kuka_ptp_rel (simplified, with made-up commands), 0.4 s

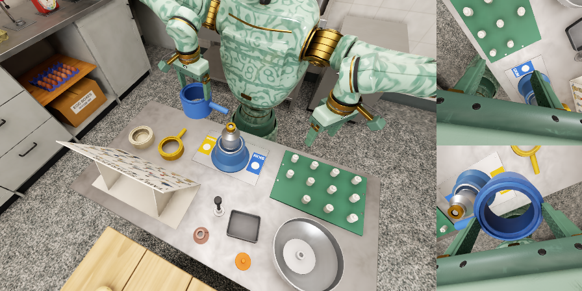R joints 137 20 -109 100 153 -96 103, 437 -40 302, -2 -1 -100, -3 -100 1, 99. L joints 141 78 -110 121 -120 130 -123, 378 382 283, 0 0 -100, 87 -50 0, 73. Torso joints 260. Base. Camera 827 360 758, -44 -36 -82, -58 81 -4

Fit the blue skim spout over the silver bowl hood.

R: PTP_REL {A1 -1.58, A2 -16.05, A3 2.01, A4 -13.53, A5 2.62, A6 0.08, A7 2.35}
R: GRIP(88.8)
